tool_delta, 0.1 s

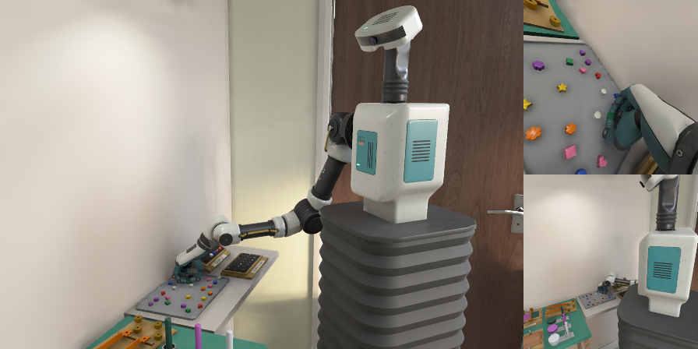R -253 622 1262, -4 100 -1, -99 -4 -15, 2, tips 18 33 106, 18 58 108, 6 44 71, -10 40 63, -22 39 57. Base. Camera 1445, 0 19 98, 100 0 0

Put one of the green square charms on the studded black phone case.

R500501490500500500498t500500499i500497499m500500499r500501499l500500499 B500500500
